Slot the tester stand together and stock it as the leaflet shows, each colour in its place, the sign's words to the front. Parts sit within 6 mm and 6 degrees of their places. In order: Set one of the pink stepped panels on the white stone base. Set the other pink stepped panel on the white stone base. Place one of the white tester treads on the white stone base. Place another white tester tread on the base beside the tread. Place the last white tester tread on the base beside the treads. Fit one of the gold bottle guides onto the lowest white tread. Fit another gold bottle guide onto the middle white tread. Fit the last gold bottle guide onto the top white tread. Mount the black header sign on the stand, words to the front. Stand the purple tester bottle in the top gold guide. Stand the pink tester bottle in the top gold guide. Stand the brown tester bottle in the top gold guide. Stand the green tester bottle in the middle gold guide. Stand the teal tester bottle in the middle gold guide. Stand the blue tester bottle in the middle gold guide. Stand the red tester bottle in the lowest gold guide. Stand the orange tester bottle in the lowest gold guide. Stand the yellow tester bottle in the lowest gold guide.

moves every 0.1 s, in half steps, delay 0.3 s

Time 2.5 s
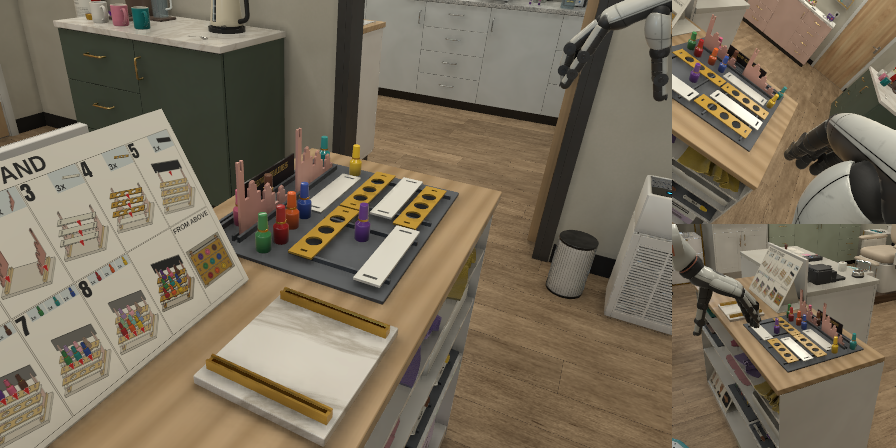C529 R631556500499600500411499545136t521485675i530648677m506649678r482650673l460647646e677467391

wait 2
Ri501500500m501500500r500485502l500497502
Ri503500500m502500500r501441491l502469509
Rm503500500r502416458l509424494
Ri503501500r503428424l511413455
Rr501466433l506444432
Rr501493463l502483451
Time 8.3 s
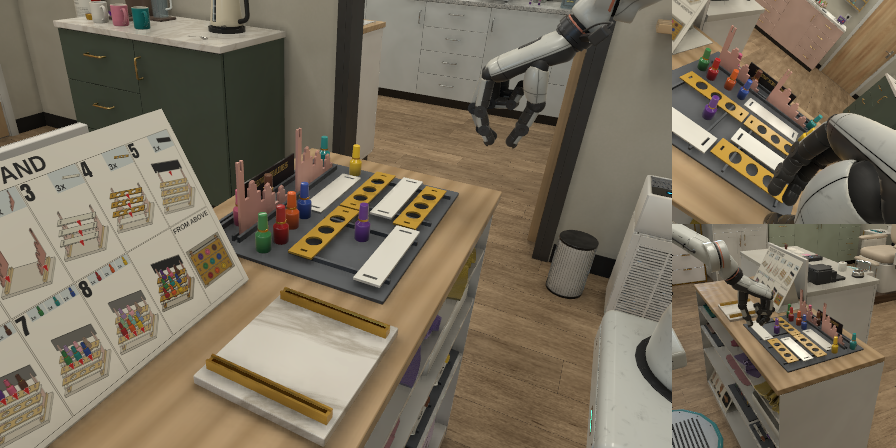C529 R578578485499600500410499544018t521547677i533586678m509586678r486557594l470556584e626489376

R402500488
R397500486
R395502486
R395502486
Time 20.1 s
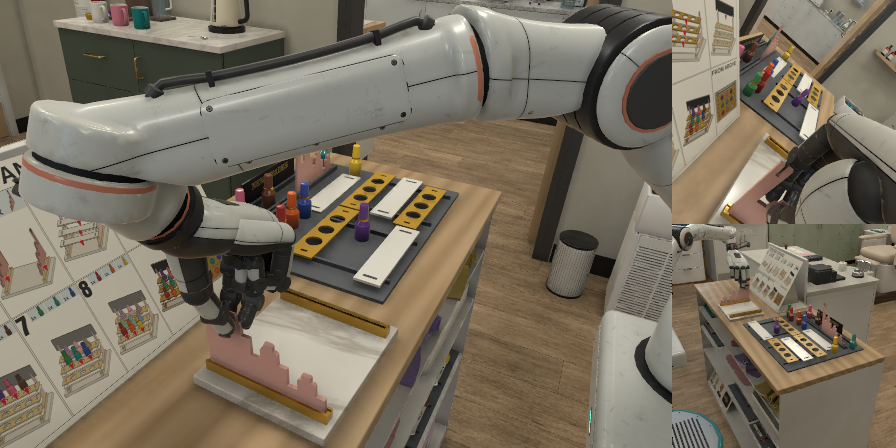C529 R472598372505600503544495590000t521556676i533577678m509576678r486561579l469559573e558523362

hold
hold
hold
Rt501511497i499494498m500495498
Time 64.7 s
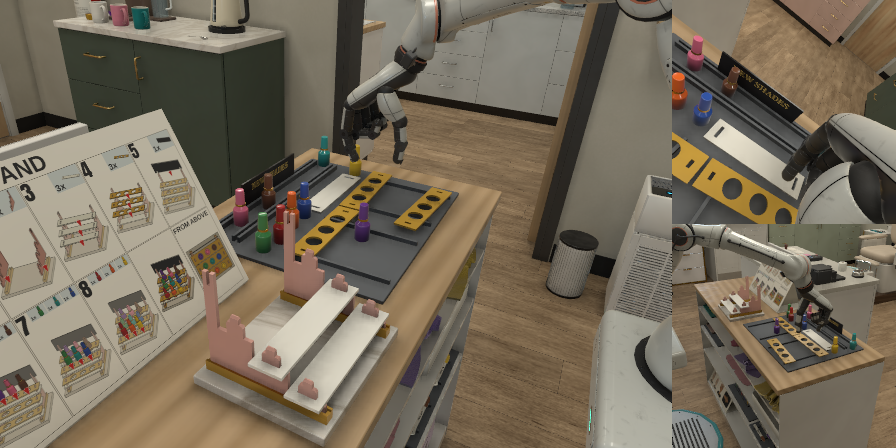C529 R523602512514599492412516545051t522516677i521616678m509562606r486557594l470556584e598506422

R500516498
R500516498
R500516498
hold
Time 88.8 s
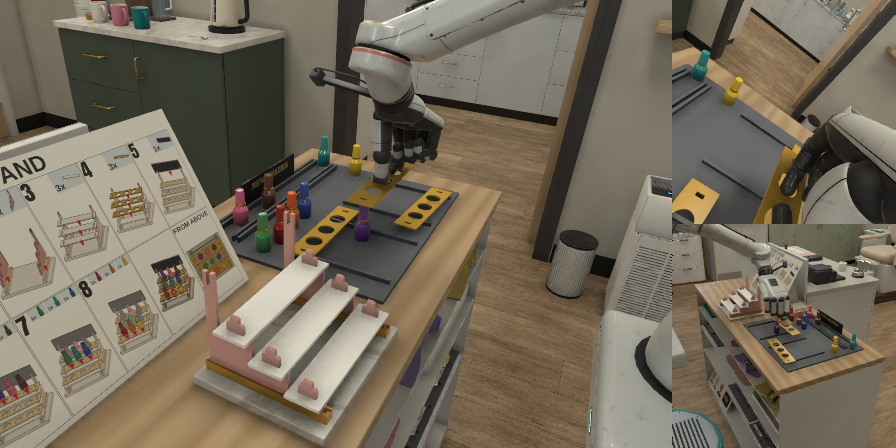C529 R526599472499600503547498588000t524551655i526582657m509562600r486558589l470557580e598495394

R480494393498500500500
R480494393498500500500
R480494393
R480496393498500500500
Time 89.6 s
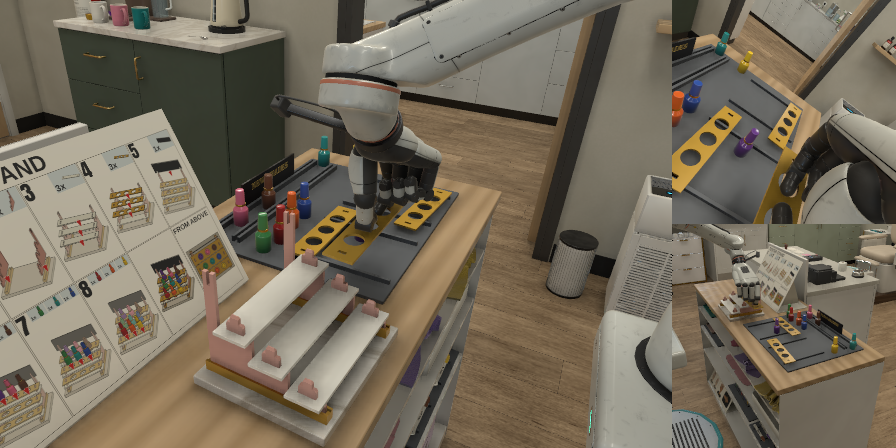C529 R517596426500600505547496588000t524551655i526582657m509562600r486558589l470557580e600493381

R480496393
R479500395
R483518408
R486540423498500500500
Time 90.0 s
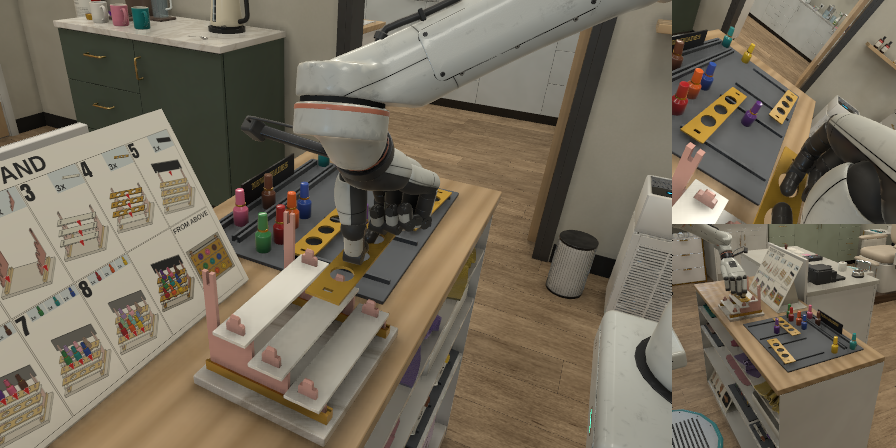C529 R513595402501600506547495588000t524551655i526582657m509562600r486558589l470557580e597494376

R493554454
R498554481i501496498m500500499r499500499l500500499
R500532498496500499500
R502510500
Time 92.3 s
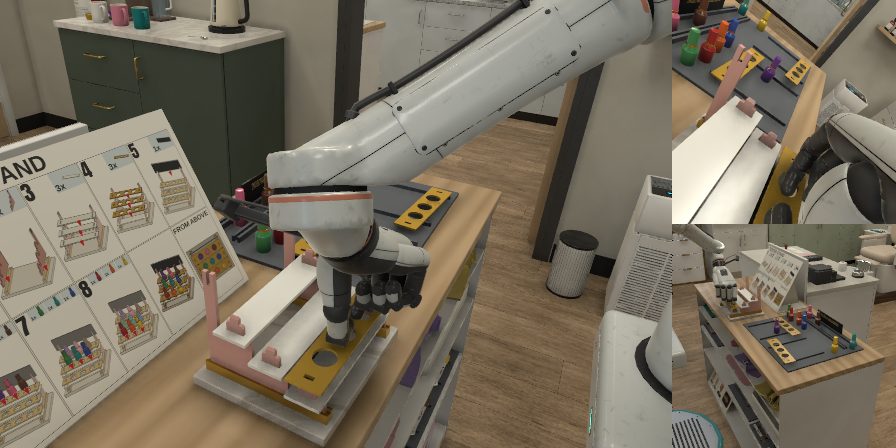C529 R509611383500600500547500588000t525550655i526582657m509562599r486558588l470557579e587498370

R502510500
R502506500
hold
hold
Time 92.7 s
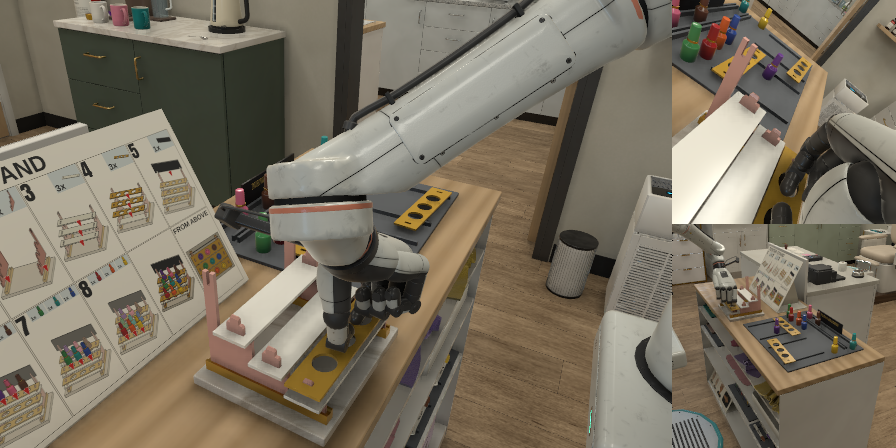C529 R509613383500600500548500588000t525550655i526582657m509562599r486558588l470557579e586499369

hold
R502500500t500502500i500498499
Rt501500500i500499500
Rt500499500i500501500
Rt500498500i500502500
Rt500497500i500503500
Rt500496500i500503500
Rt500498500i499503500
Ri499503500
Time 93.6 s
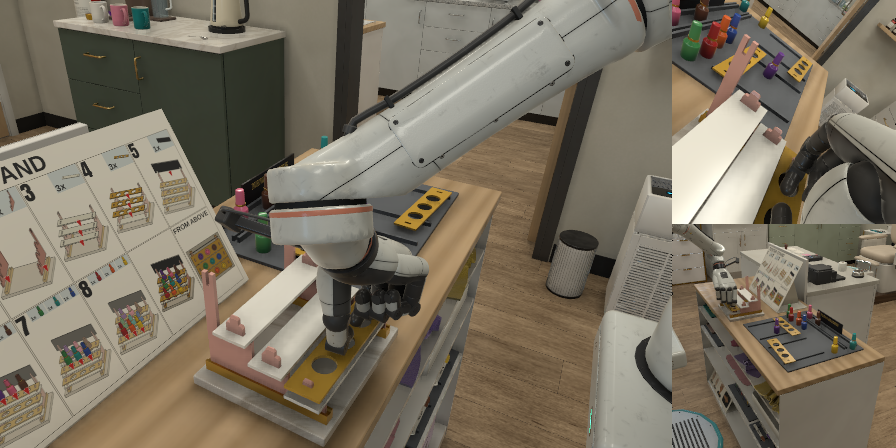C529 R509614383500600500547500588002t525550655i526583657m509562599r486558588l470557579e585499369

hold
Ri500501500
R503482505t500499500i500499500
R505452507
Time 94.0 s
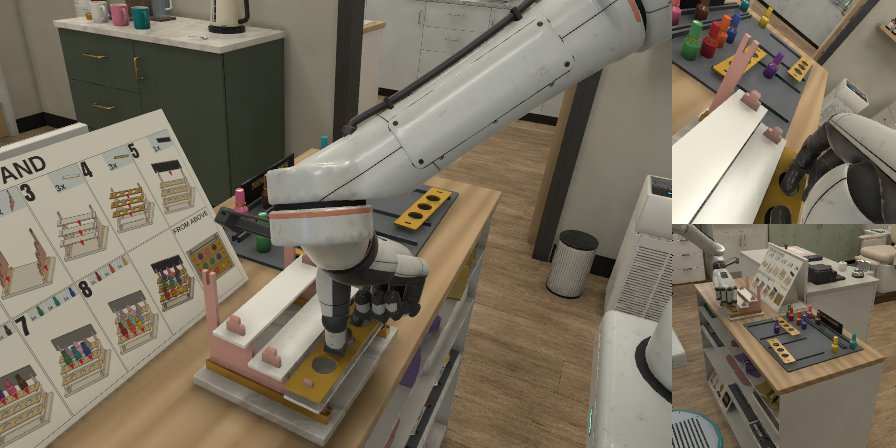C529 R509614383500600500547500588006t525547654i525587657m509562599r486558588l470557579e585499369

R510444529m500500503r500500502l500499502
R524462562500502500500r500500503l500500502
R532488591500504500500m500499504l500500502
R534504599m500500503r500500503l501500502
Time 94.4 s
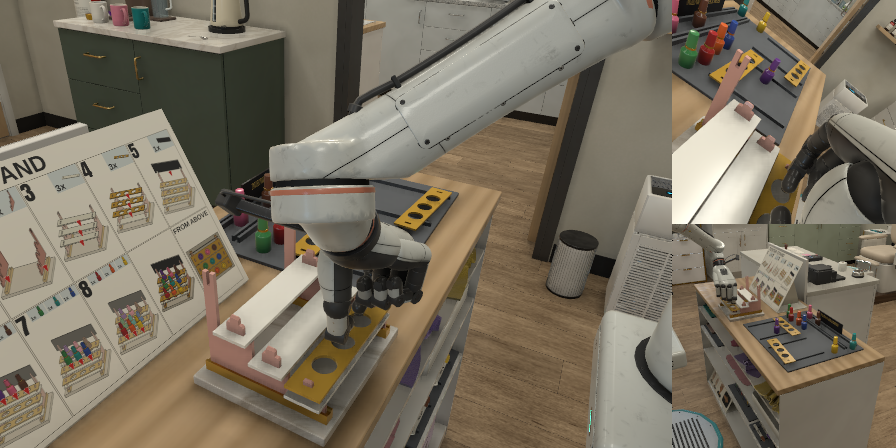C529 R509607384500600500547501588007t525546654i525587657m509562599r486558588l470557579e588498370

R536512600502502500500m500500503r500500503l501500502
R538512602m500501503
R539512604l500499502
R538510600502502500500
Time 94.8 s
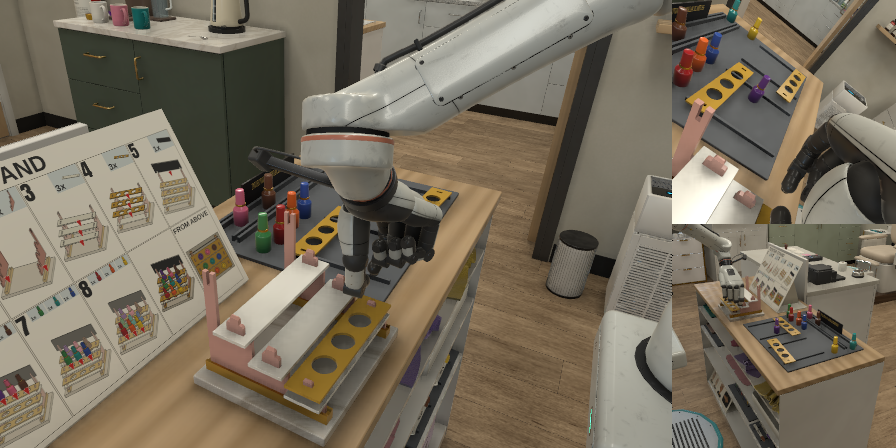C529 R515605403499600499549501587007t525546654i525587657m509561603r486558591l469556582e595495376

R538510600
R540508600504502501500l501500500
R542508601
R542508599504502501500
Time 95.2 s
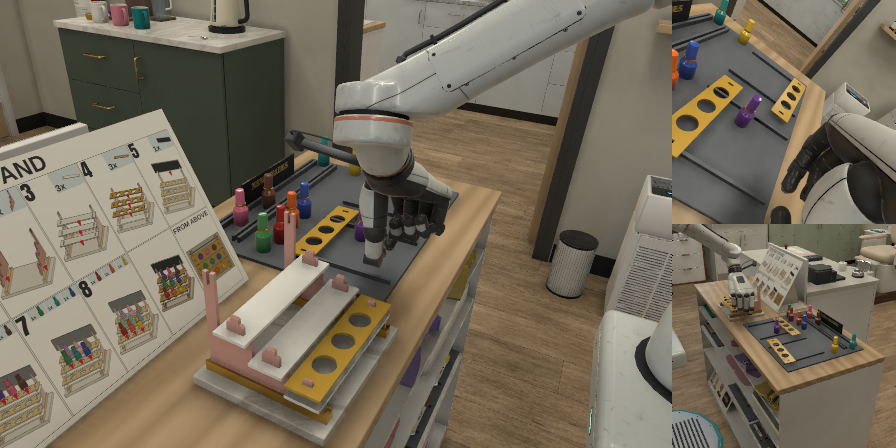C529 R523608425499600498550502587007t525546654i525587657m509562605r486558593l469555585e600493381

R542506599
R544506601
R544506601
R544506599
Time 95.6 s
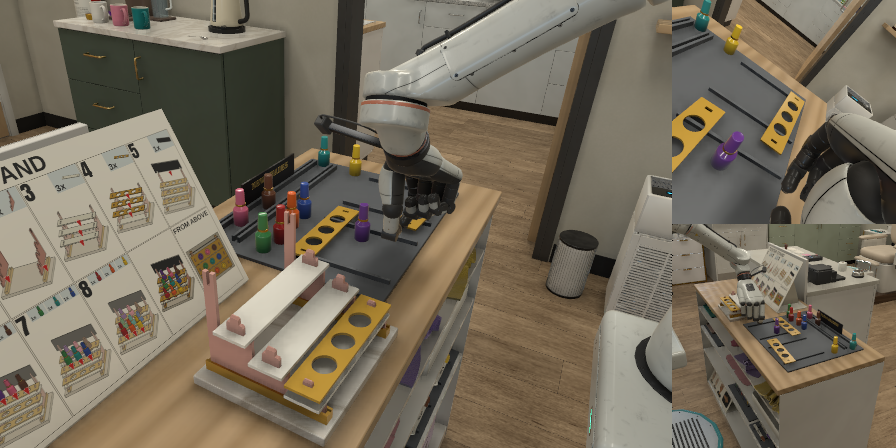C529 R532610447498600499550502586007t525546654i525587657m509562605r486558593l470555584e603492385

R544508599502502500500
R542506599
R544506601
R544508599504502499500
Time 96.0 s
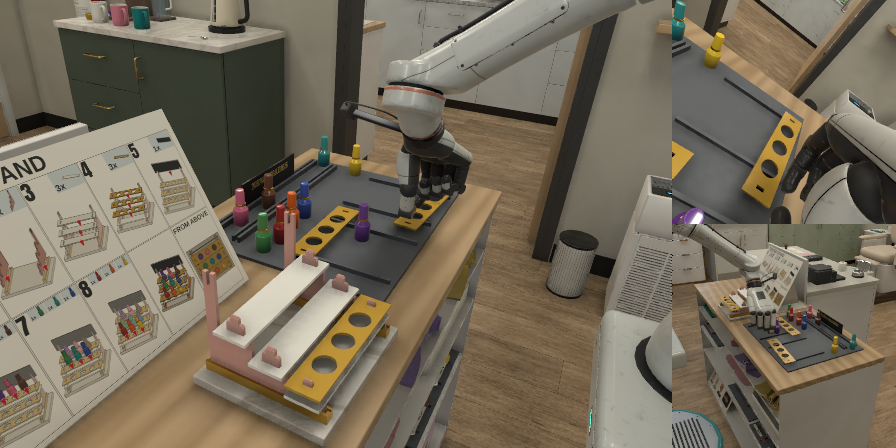C529 R541612469498600499551502586007t525546654i525587657m509562605r486558593l470555584e604493391

R538514584
R528524561
R516524532
R506512511
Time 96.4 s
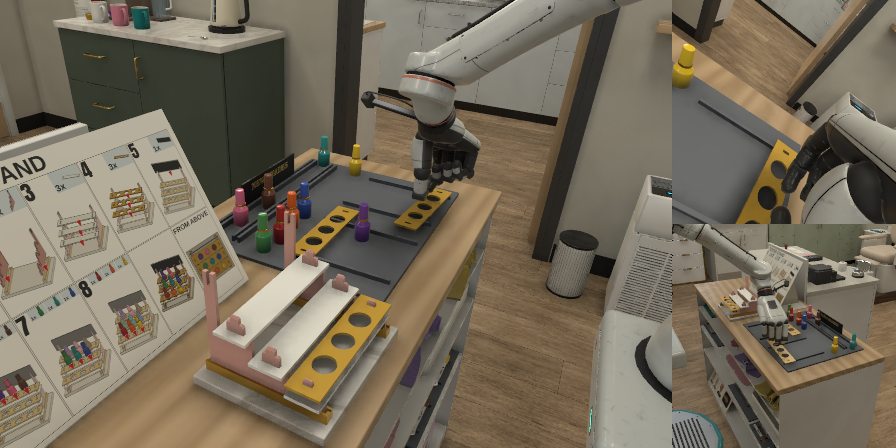C529 R550613491498600498552502586007t525546654i525587657m509562605r486558593l470555584e602495399

hold
hold
hold
hold
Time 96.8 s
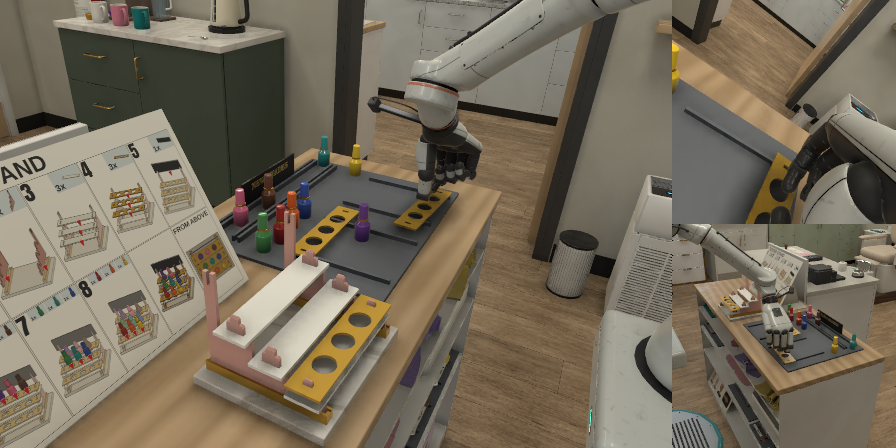C529 R553617498498600499552502586007t525546654i525587657m509562605r486558593l470555584e601497404

hold
R500498498
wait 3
R500512500
R500524500
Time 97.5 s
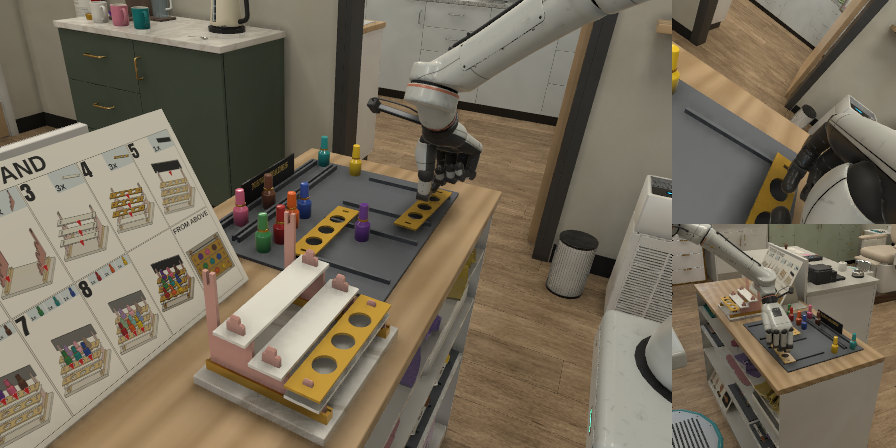C529 R552617497498600500552501586007t525546654i525587657m509562605r486558593l470555584e601497404

R502528500
R502524500
hold
R502502498
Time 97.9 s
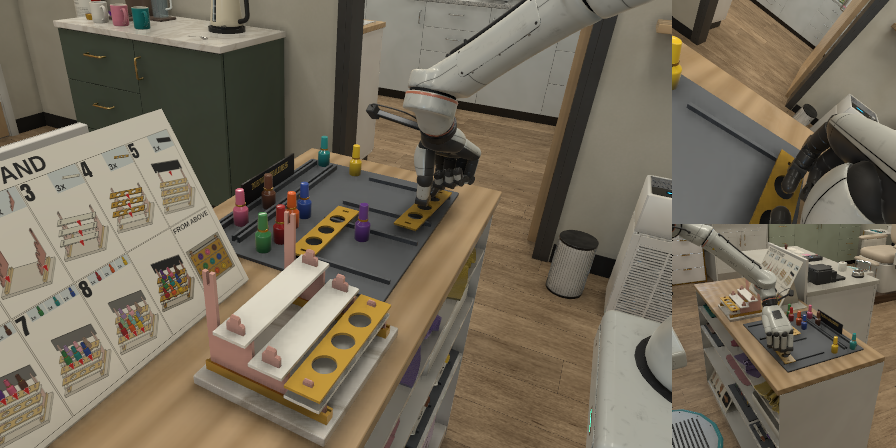C529 R552621498498600500552501586007t525546654i525587657m509562605r486558593l470555584e599498405

hold
Rt500503500i500497500
Rt500505500i501495500
hold
Rt500499500i501495500
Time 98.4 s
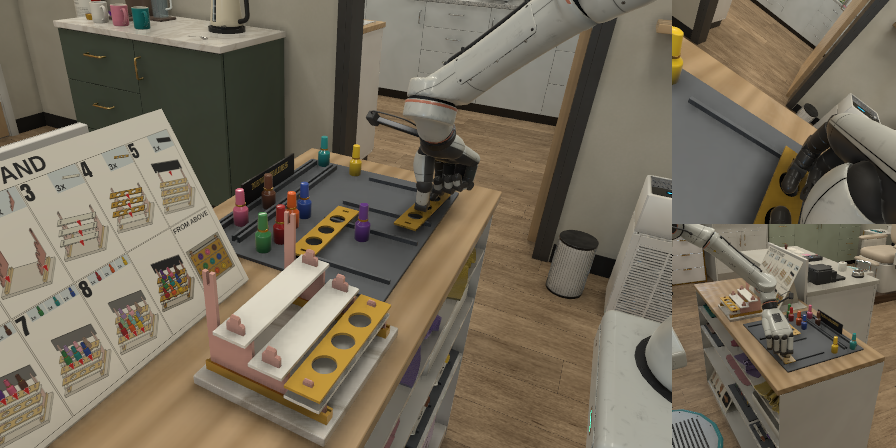C529 R552623498498600500552501586007t525546654i525587657m509562605r486558593l470555584e598499406

Ri500495500
Rt500501499i500498499
Rt500505498i500498498m500500497r500500498l500500498
Rt500507498i500498498m500500496r500500496l500501497
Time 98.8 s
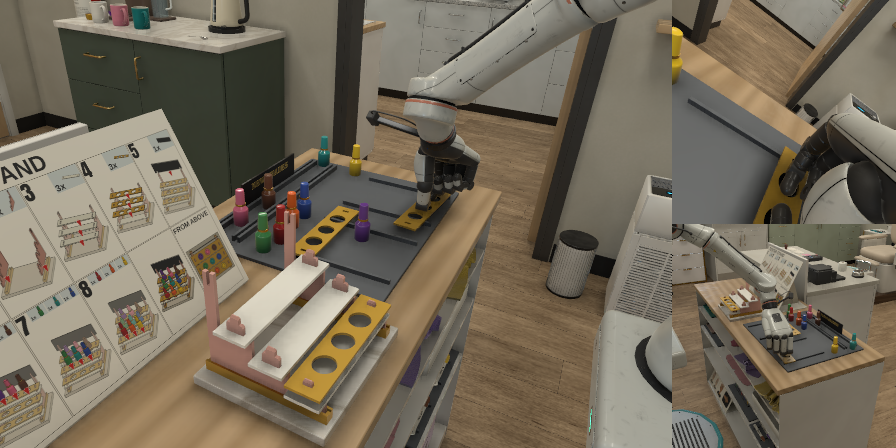C529 R552623498498600500552501586002t525549655i526583657m509562605r486558593l470555584e598498406

Rm500499495l500501497
Rm500500497r500500497l501501497
Rm500500498
R500496498i501496499
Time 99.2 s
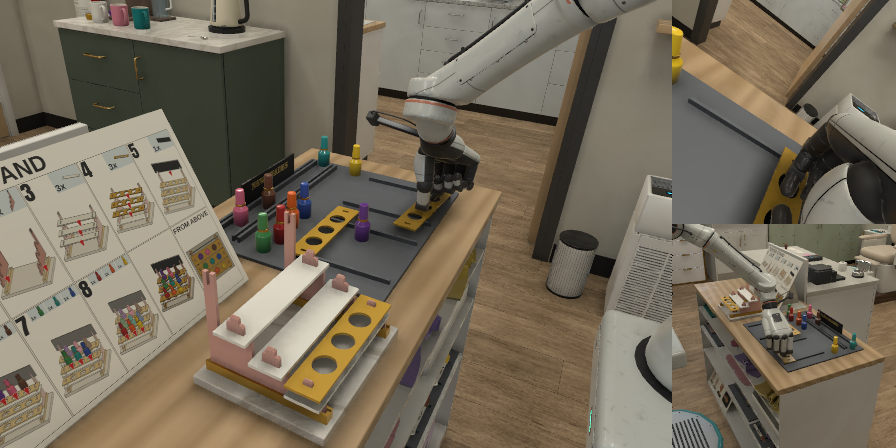C529 R552623498498600500552501586002t524549654i526581656m509562603r486558592l470556583e598499406

R495474487
R486450470
R469448442
R458462418
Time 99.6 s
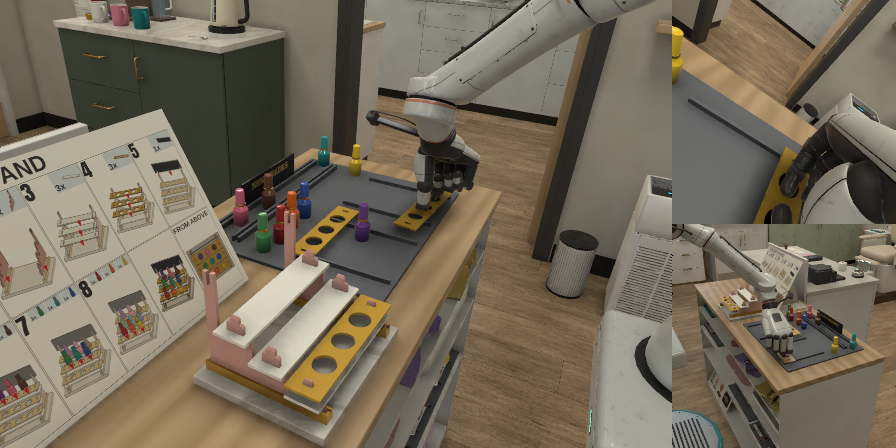C529 R552623497498600500552501586001t524550655i526582657m509562600r486558589l470557580e598498406

R454468409500498498500
R452468406
R452470406500498500500
R450468406
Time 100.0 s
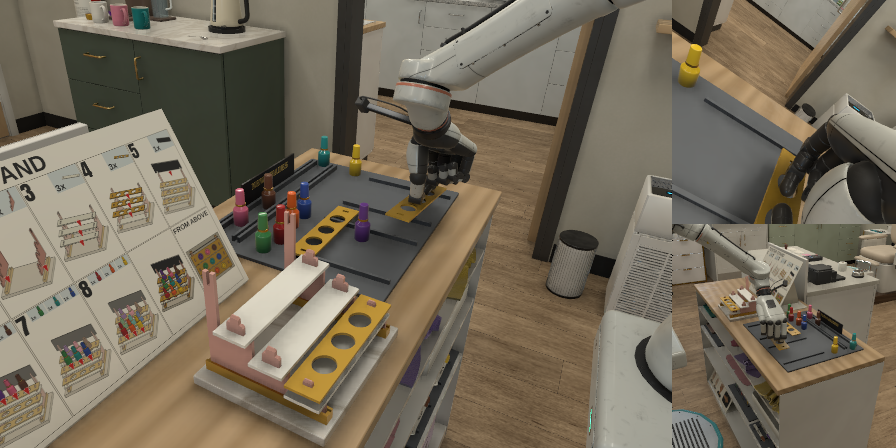C529 R545613483498600501552500586001t524550655i526581657m509562600r486558589l470557580e601495398

R454468407498498500500
R452468406
R453470404498500500500
R452470406498498498500
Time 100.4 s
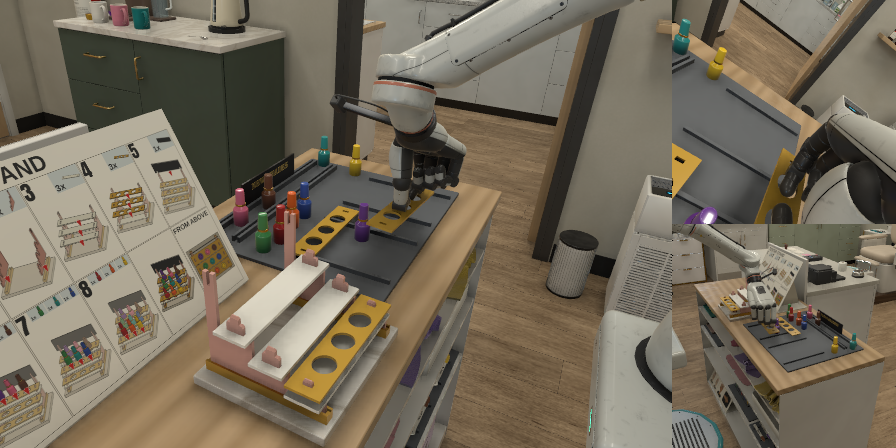C529 R535606463499600503551498586001t524550655i526581657m509562600r486558589l470557580e603493390

R452470406
R454472409498498500500
R453474404
R453478404498498500500
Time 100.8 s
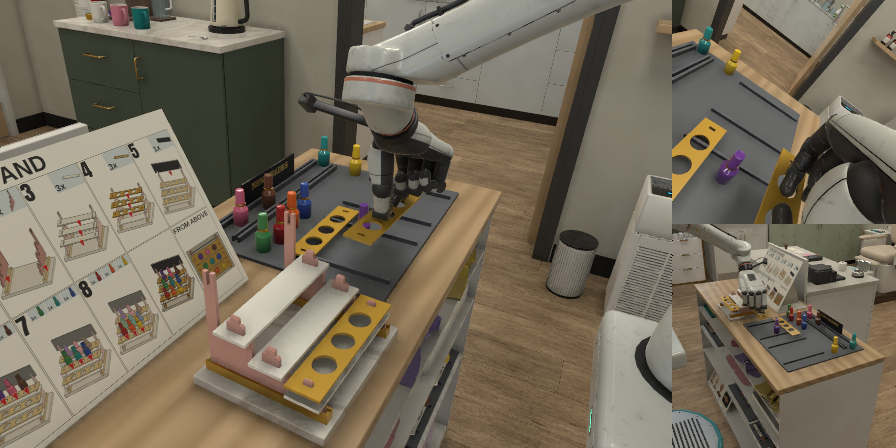C529 R524599442500600504550496587001t524550655i526581657m509562600r486558589l470557580e602492384

R452482406
R453488404498498500500
R453494404
R453498404498498500500
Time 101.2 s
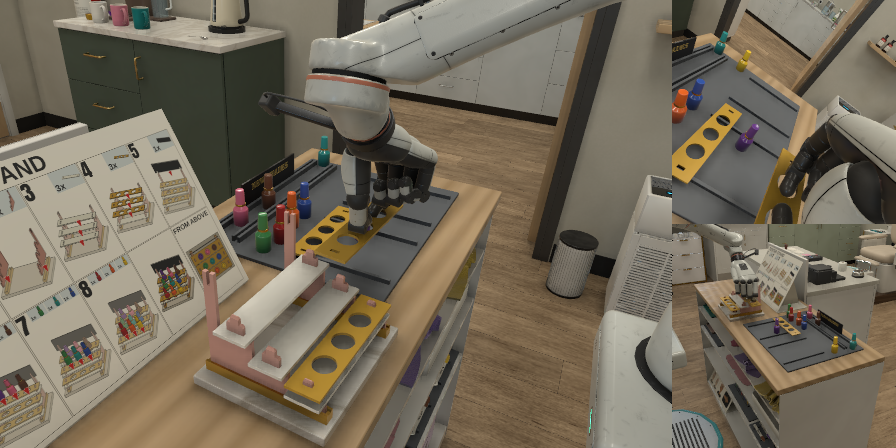C529 R514594421500600505549496587001t524550655i526581657m509562600r486558589l470557580e598493380

R452502406
R455512413498498500500
R470532438
R484546468t501504498m499500499r500501499
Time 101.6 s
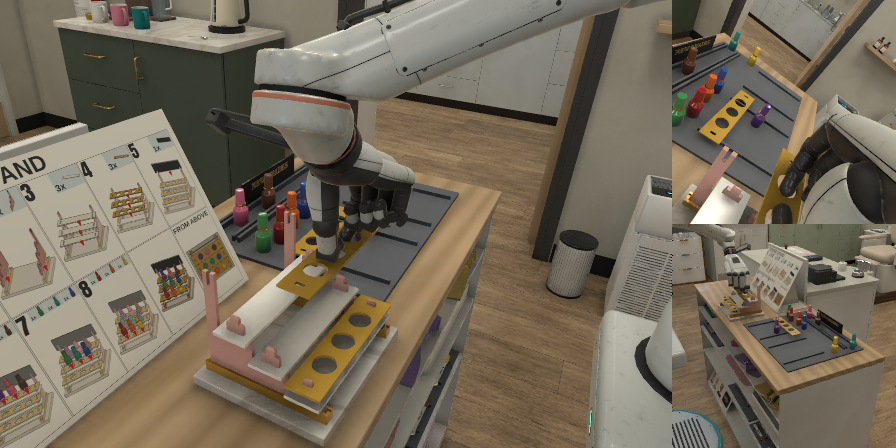C529 R504593400501600506548495588001t524550655i526581657m509562600r486558589l470557580e590497375

R496532491
hold
hold
hold
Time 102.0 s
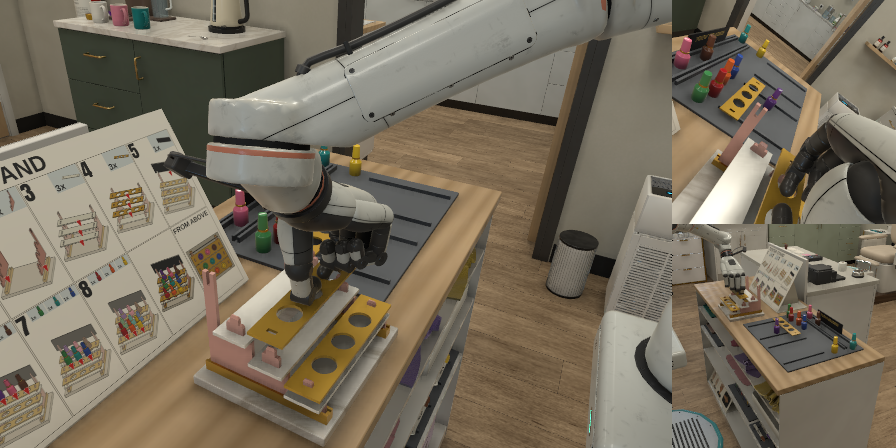C529 R498600388502600506548494588001t524550655i526581657m509562599r486558588l470557580e581502370

hold
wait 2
R504498503
hold
hold
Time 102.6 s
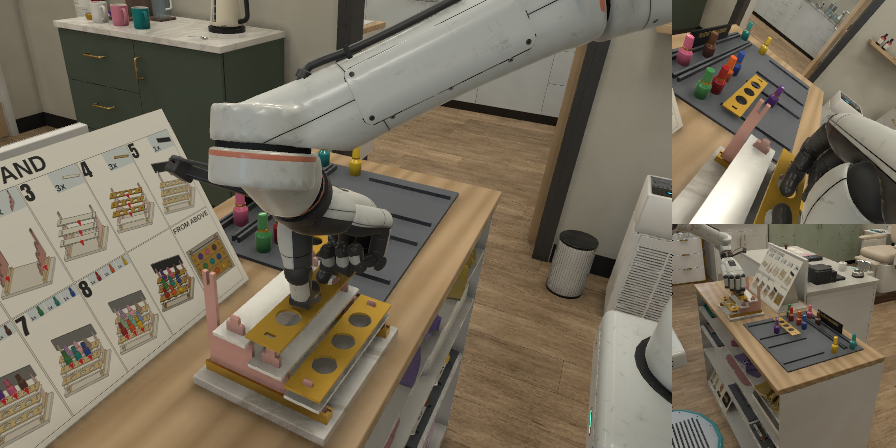C529 R498600388501600505548495588001t525550655i526581657m509562599r486558588l470557580e580502370

hold
R502508502498500498500
R501516504499500496500
R502516502
R504508501
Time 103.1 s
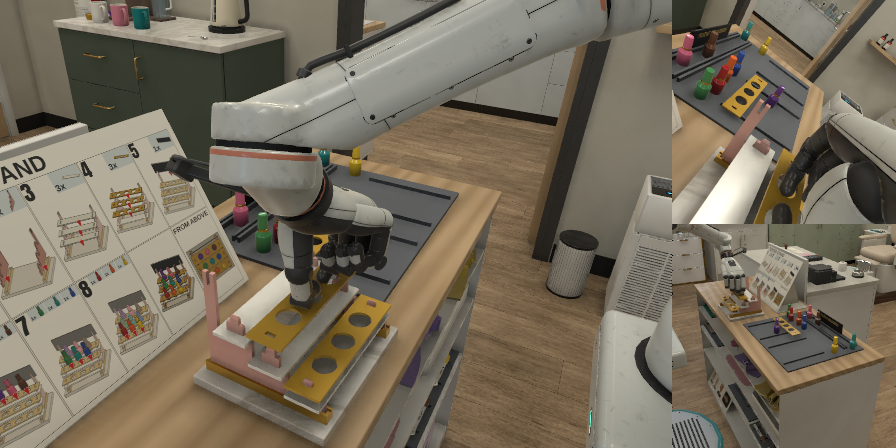C529 R498600388502600505547495588001t525550655i526581657m509562599r486558588l470557580e581502370

R504508501500500500500
R502510502
R502510502
R504508501
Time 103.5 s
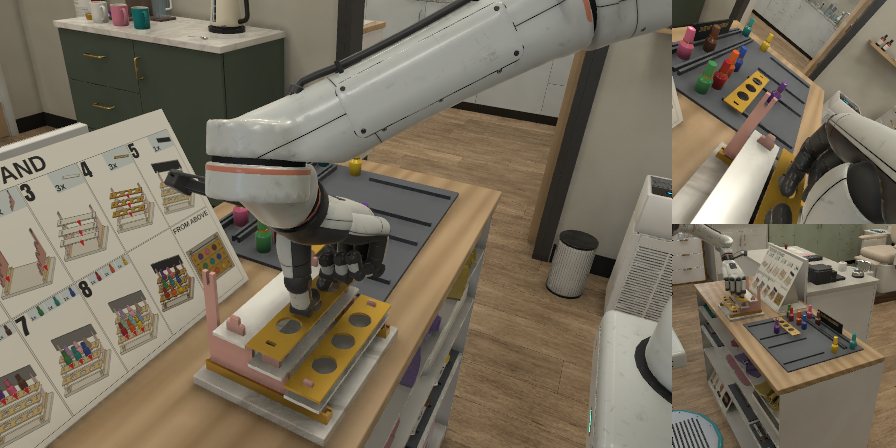C529 R498604389504600504547495588001t525550655i526581657m509562599r486558588l470557580e579503370

R504506501
R502506500
hold
hold
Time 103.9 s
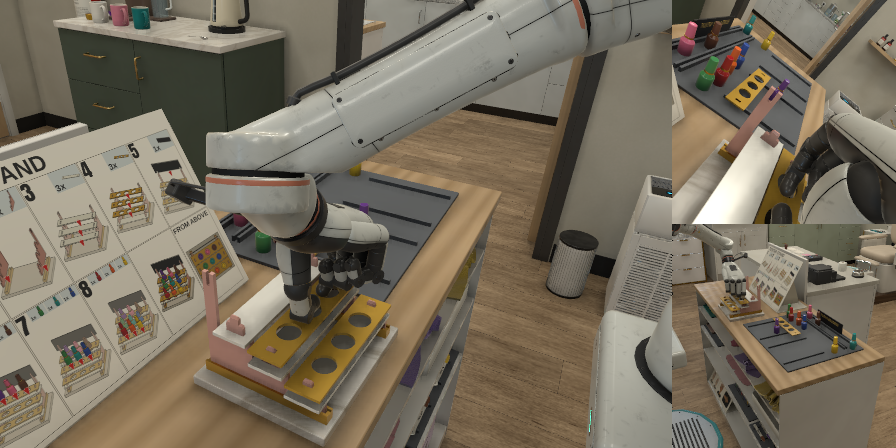C529 R498606389504600504547494588001t525550655i526581657m509562599r486558588l470557580e578504370

hold
Rt501503499i500497499
Rt500501500i500499500
Rt500499500i500501500
Rt500498500
Rt500497500i500502500
Rt500497500i500503500
Rt500496500i499504500
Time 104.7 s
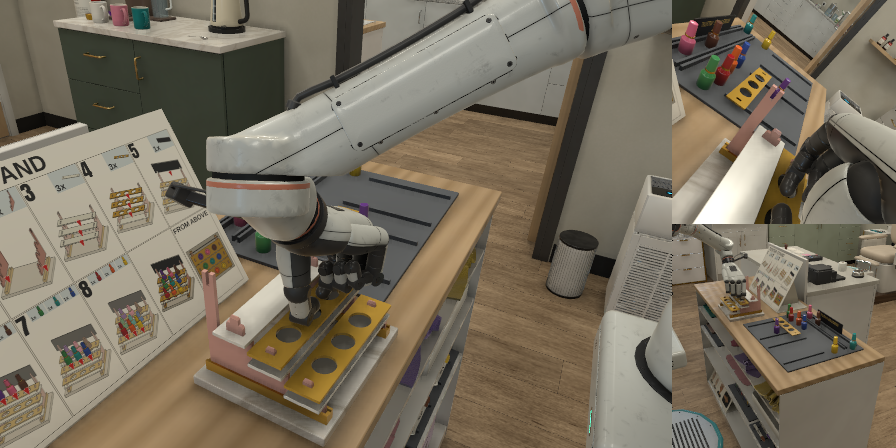C529 R498607389504600504547494588001t525549655i526582657m509562599r486558588l470557580e577504370

Rt500496500
hold
Rt500497501
R504494501
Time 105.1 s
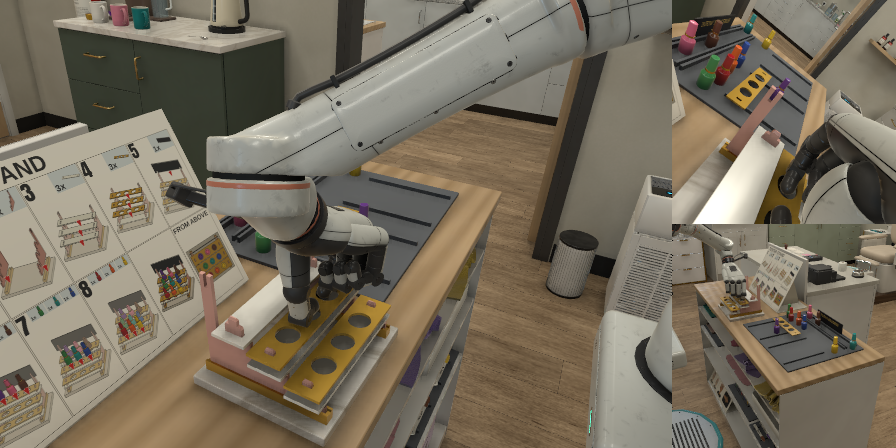C529 R498607389504600504547495588006t524547654i526585657m509562599r486558588l470557580e577504370

R504470503
R503444505t501500500i500501500m500500501r500500501l500500501
R502434509t500502500m500500503r500500503l500500502
R503442513t500503500
R504466511m500500503r500500503l500500502
